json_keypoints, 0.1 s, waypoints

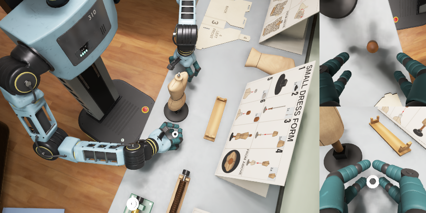R 479 -39 50, 22 79 -57, 96 -27 0, 2, tips 19 -11 128, 19 7 127, -19 18 131, -19 -18 131. L 363 196 78, -1 0 -100, -98 18 1, 80, tips 19 48 131, 19 -48 131, -19 -48 131, -19 48 131. Base. Camera 625 -276 961, -26 29 -92, 82 57 -6
{"right": {"points": [452.1, -133.9, 118.1, 468.4, -36.0, 49.8, 489.2, -41.8, 49.9], "thumb": [18.6, -10.8, 128.3], "index": [18.6, 7.0, 126.7], "middle": [-18.6, 18.1, 130.7], "ring": [-18.6, -18.4, 130.8]}, "left": {"points": [363.7, 195.9, 197.6, 314.1, 205.2, 77.9, 412.0, 187.0, 77.3], "thumb": [19.0, 47.9, 130.5], "index": [18.6, -47.9, 131.3], "middle": [-18.6, -48.0, 131.3], "ring": [-18.6, 48.0, 131.3]}, "base": [0.0, 0.0, 0.000]}

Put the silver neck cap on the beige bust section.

{"right": {"points": [465.6, -137.4, 195.8, 481.6, -38.9, 128.2, 502.2, -44.6, 128.2], "thumb": [18.6, -11.3, 128.9], "index": [18.6, 7.5, 126.9], "middle": [-18.6, 6.7, 127.2], "ring": [-18.6, -6.8, 127.2]}, "left": {"points": [363.7, 196.1, 197.6, 313.7, 205.3, 77.8, 412.4, 186.6, 77.4], "index": [18.6, -48.6, 131.1], "middle": [-18.6, -48.3, 130.9], "ring": [-18.6, 48.4, 131.0]}, "base": [0.2, 0.9, 0.000]}
